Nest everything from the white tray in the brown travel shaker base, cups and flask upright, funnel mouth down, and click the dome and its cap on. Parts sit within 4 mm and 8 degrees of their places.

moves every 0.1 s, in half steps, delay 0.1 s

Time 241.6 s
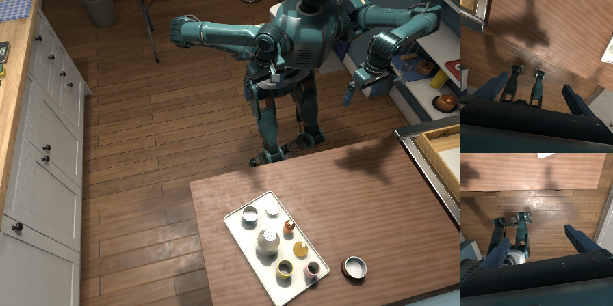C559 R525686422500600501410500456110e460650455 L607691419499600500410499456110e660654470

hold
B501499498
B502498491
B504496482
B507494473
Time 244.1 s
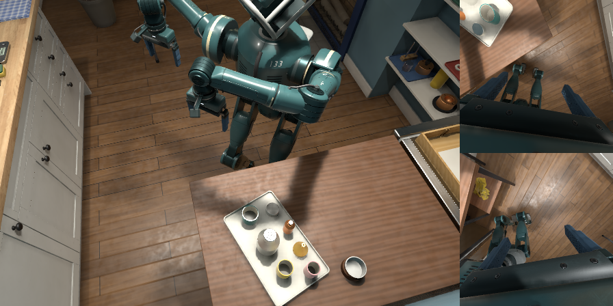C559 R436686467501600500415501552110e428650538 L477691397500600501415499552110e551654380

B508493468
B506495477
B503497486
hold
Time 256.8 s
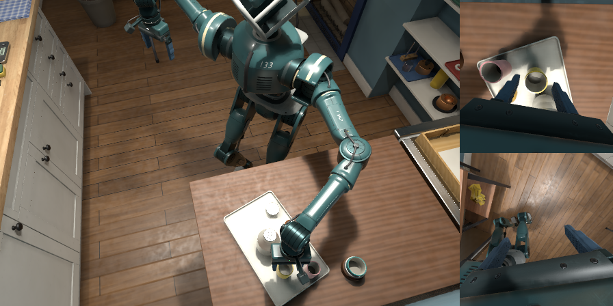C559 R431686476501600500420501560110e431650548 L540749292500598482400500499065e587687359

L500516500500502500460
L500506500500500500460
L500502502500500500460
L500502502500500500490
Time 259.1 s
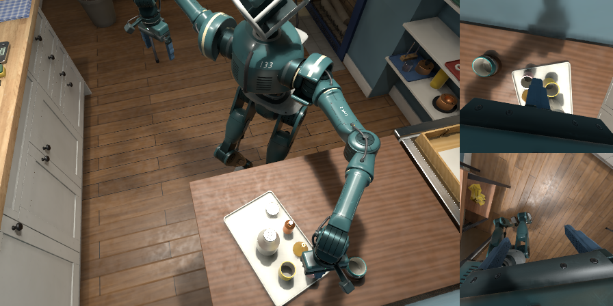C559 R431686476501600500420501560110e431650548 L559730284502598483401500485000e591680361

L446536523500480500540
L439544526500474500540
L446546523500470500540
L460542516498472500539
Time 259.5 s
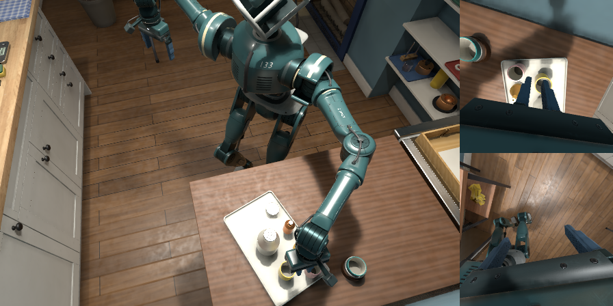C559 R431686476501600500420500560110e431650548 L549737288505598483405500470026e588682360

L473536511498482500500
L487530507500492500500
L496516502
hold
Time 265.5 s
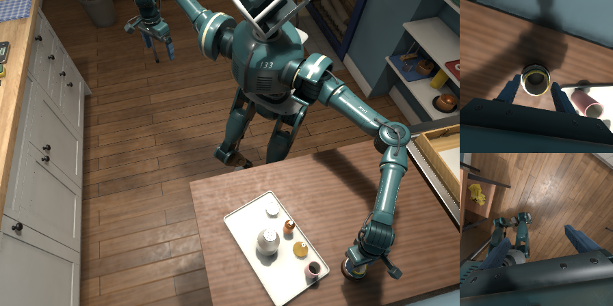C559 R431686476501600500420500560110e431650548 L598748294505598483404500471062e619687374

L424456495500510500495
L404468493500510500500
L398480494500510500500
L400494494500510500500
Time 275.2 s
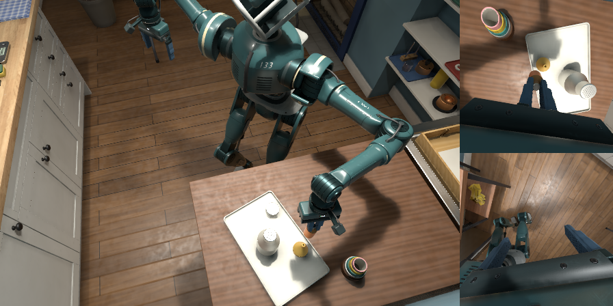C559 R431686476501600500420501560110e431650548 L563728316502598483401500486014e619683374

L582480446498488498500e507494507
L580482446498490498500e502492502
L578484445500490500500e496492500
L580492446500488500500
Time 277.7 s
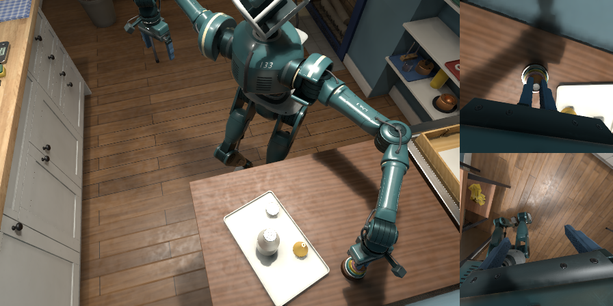C559 R431686476501600500420501560110e431650548 L598745294505598482405500470014e620687374

L500504500502500500512
hold
hold
hold
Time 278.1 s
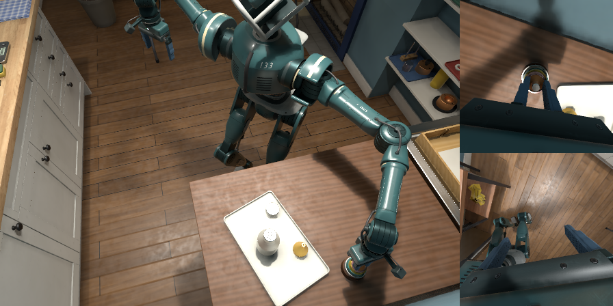C559 R431686476501600500420501560110e431650548 L598746293505598483405500470026e619687374

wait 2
L500476500
L494452503500502500500
L464450515500508500500
L433460526500510500500
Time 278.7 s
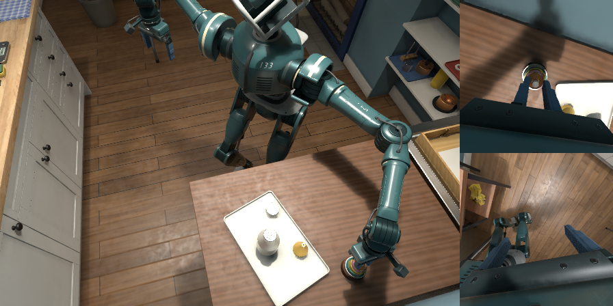C559 R431686476501600500420500560110e431650548 L598741294505598483404500470026e620686374

L412476532500510500500
L408494535500508498500
L408504535500506500500e481490486
L406508535500506500500e477488486
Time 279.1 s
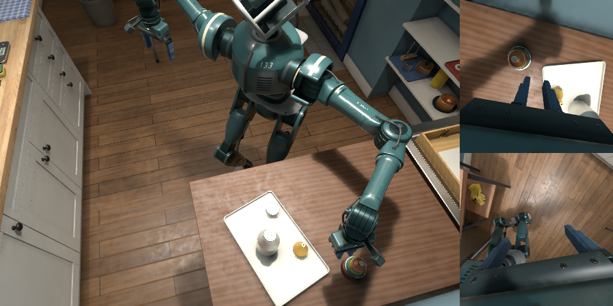C559 R431686476501600500420500560110e431650548 L580735300504598482403500477026e618684373

L410516533500508500500e474492483
L418524532502508502500
L442532522502506502500
L471534511500504500500
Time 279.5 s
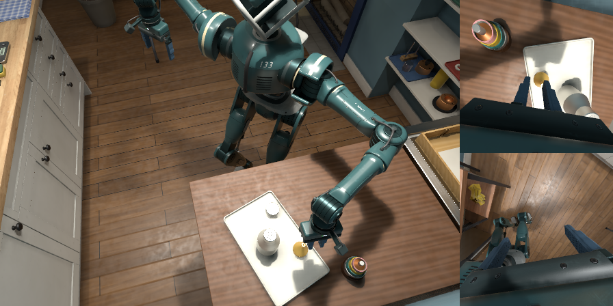C559 R431686476501600500420500560110e431650548 L561738308503598482402500483026e613683369

L489522505
hold
L500500500
hold
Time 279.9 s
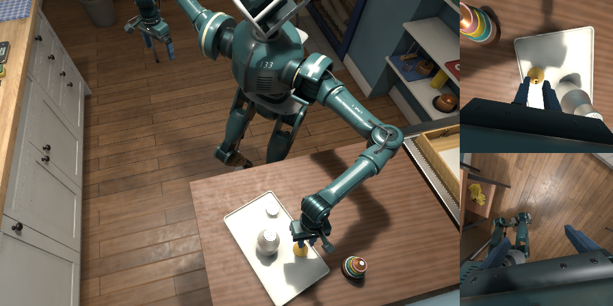C559 R431686476501600500420500560110e431650548 L557743309503598482401500484026e611684368

L500502500
L498516500
L498530500
L498538500
L500538500500500500474
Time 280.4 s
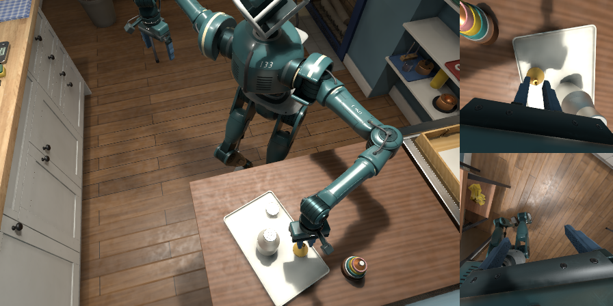C559 R431686476501600500420501560110e431650548 L556747309503598482401500484026e611685368

L500526500
L500510500
hold
hold
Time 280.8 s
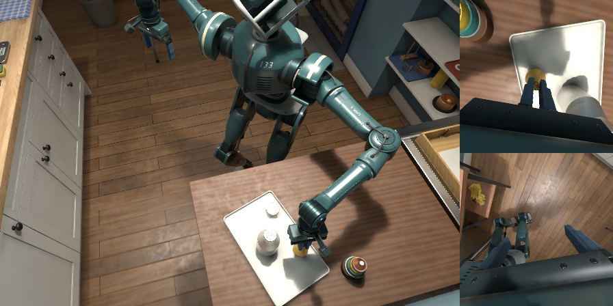C559 R431686476501600500420501560110e431650548 L556752309503598482401500484011e610686368

L500478500
L502450500
L511424495500496500500
L523412492500492500500
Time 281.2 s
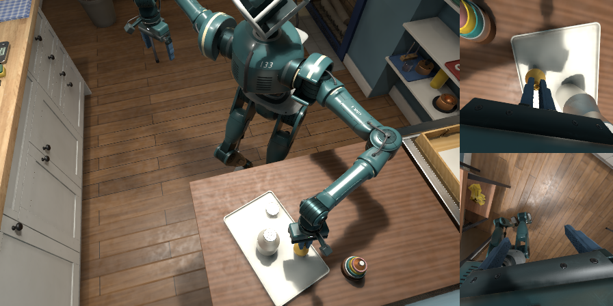C559 R431686476501600500420500560110e430650548 L556747309503598482401500484011e611685368

L540416484500492500500
L556426477500492500500
L571444471500492500500
L584458466500492500500e517492512
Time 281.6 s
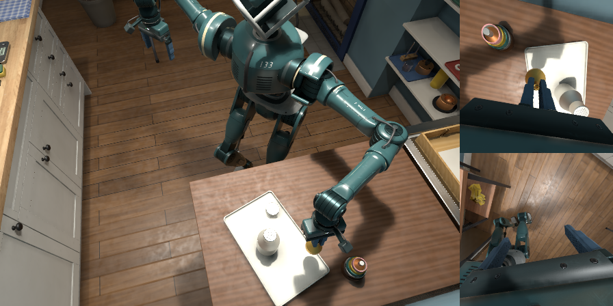C559 R431686476501600500420501560110e431650548 L565729306504598482402500479011e614682370

L590472465500494498500e517490514
L590482467500494498500
L590492465500494500500
L584502466498494500500
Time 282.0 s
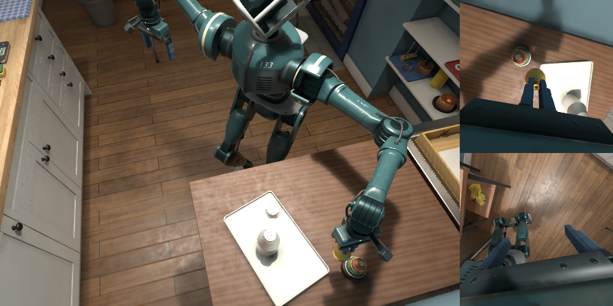C559 R431686476501600500420501560110e431650548 L584722299504598483404500474011e617680373

L560516478498494498500
L533526489
L513518495
L502506498
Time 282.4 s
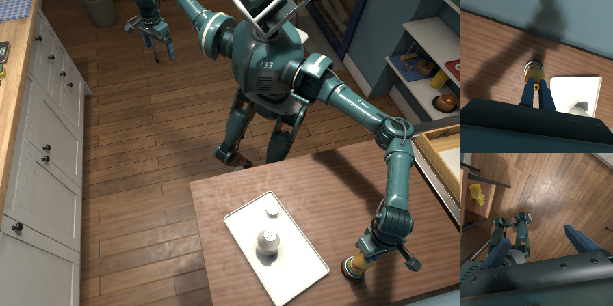C559 R431686476501600500420501560110e431650548 L598725294505598483405500470011e618682373

hold
hold
L500514500
L500530500
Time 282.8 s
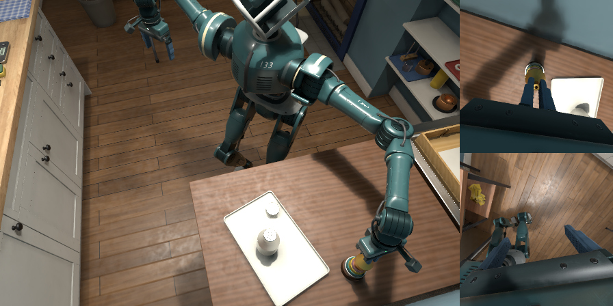C559 R431686476501600500420501560110e431650548 L598726293506598483405500470011e619682373

L500536500
L500532502
L500526502
L502522500
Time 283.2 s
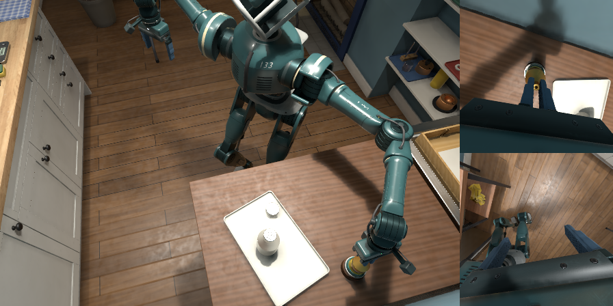C559 R431686476501600500420501560110e431650548 L598733294506598483405500470011e619684374

L502518498
L500516500
hold
L500504500
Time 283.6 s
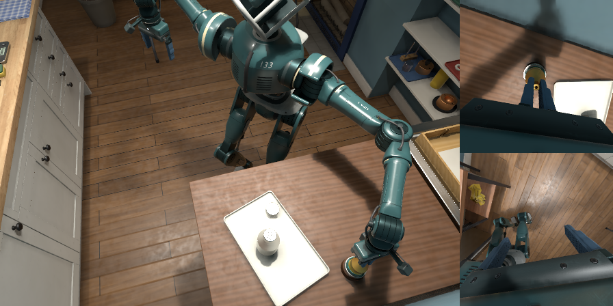C559 R431686476501600500420501560110e431650548 L598737294506598482405500470011e620685374

hold
hold
hold
L500504500502500500512
hold
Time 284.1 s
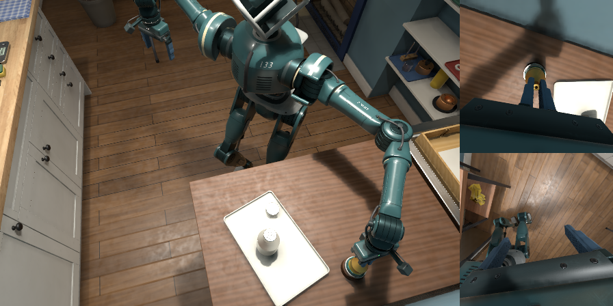C559 R431686476501600500420501560110e431650548 L598737293506598483405500470011e620685374

L500502500500500500500
hold
hold
hold
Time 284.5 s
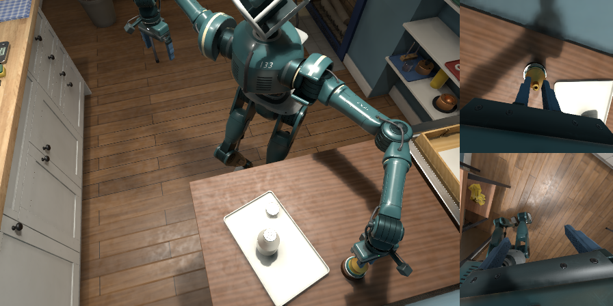C559 R431686476501600500420501560110e431650548 L598737294506598483405500470023e619685374

L500472500500502500500
L492444501498504500500
L461438510496512500500
L428448519494520499534
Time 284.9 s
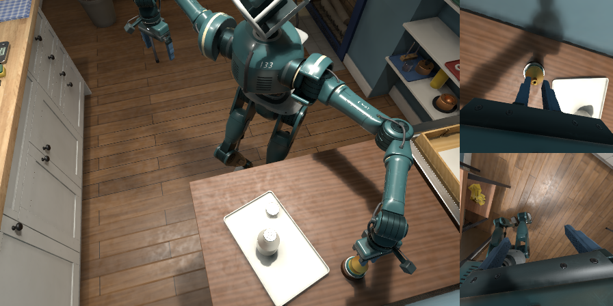C559 R431686476501600500420500560110e431650548 L597729294505598482404500472023e619684374

L407466525494520499500
L399482528496518500500
L395494530498516500500e477488486
L395498530496516500500e475484486
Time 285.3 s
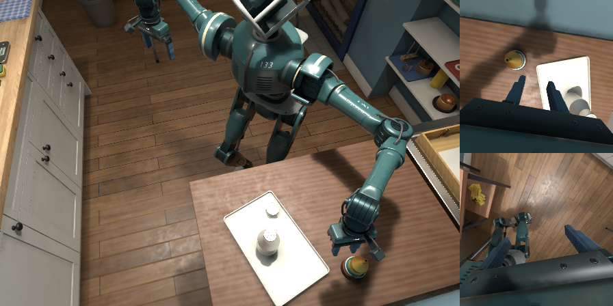C559 R431686476501600500420500560110e431650548 L576723300503597477401500487048e618682373

L395498530496518502500
L395498530496518502500
L395500530496516500500
L397502530496514500500
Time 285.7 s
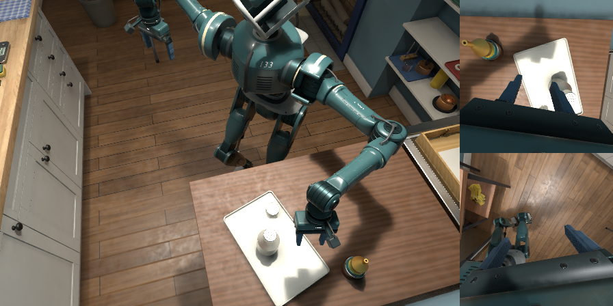C559 R431686476501600500420500560110e430650548 L552722306500596474400500500057e611679369

L399510530496516502500
L405520529496518502500e450490481
L434530520498514500500
L463534510498508500500
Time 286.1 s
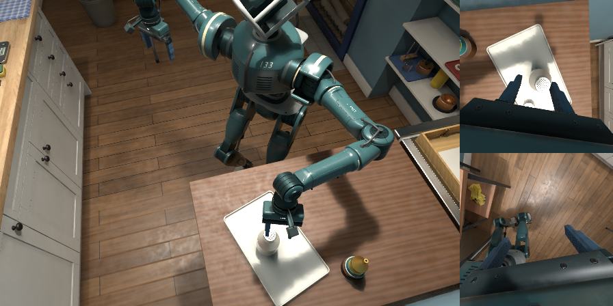C559 R431686476501600500420500560110e431650548 L531725312497596471401500512057e600677364

L488524503
hold
L500500500
hold
L500502500
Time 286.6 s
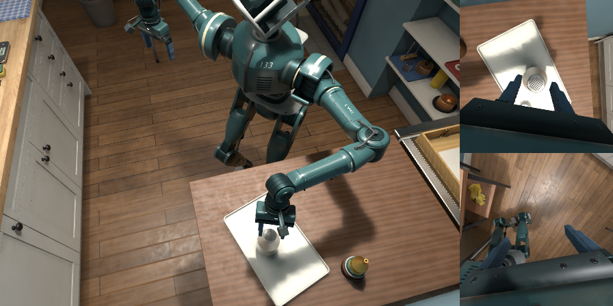C559 R431686476501600500420500560110e431650548 L528729313496595470401500514057e597678363

L498516500
L496532502
L498542502
L500544502500500500460
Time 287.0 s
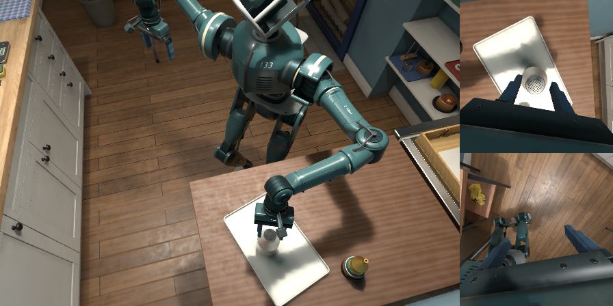C559 R431686476501600500420500560110e431650548 L527734313496595471401500514057e597679363

L500530500500500500460
L500512500500500500460
L500502500500500500460
L500500500500500500490
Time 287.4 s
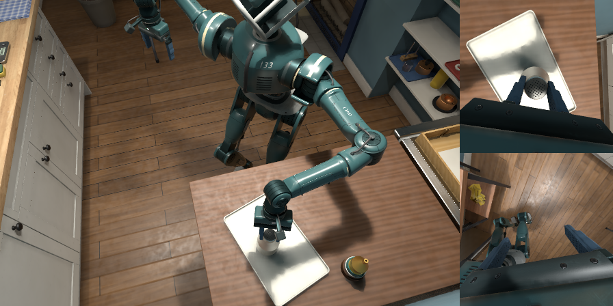C559 R431686476501600500420501560110e431650548 L527739313496595471401500514042e597681362

L500500500500500500490
L500500500500500500490
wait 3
L500472500
L502440500500498500500
L510412497500490500500
L525400492500484500500
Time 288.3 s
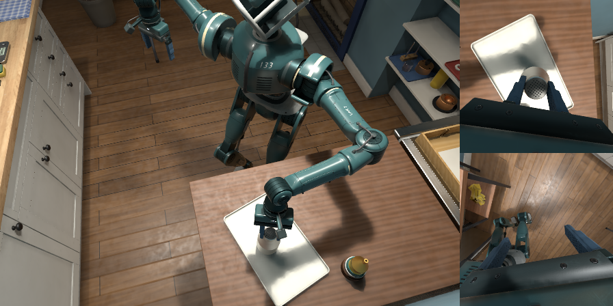C559 R431686476501600500420500560110e431650548 L528733313496595471401500513041e597679363

L544404486500482500500
L564416480500482500500e527474515
L583434476500482500500e536482518
L593452473500484500500e542494520
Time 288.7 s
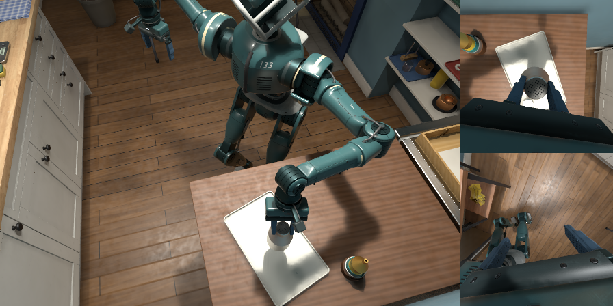C559 R431686476501600500420500560110e431650548 L537713310500596471400500501041e600673365

L599468470500484500500
L604474468500484498500
L603476470500486498500
L601476470498486500500
